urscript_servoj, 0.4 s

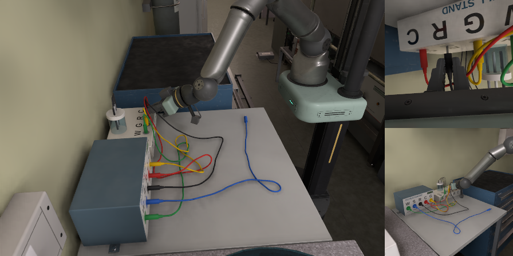R joints -29 47 7 93 79 -50 134, 695 245 82, 83 -30 -46, 35 94 1, 11. Torso joints 534. Camera 589 1093 587, -4 -82 -57, -100 7 -3
servoj([-0.5047, 0.8207, 0.1162, 1.6245, 1.3796, -0.8660, 2.3391])
rq_move(231)
set_torso([0.534])

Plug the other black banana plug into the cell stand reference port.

servoj([-0.5077, 0.8344, 0.1142, 1.6231, 1.3701, -0.8683, 2.3551])
rq_move(254)
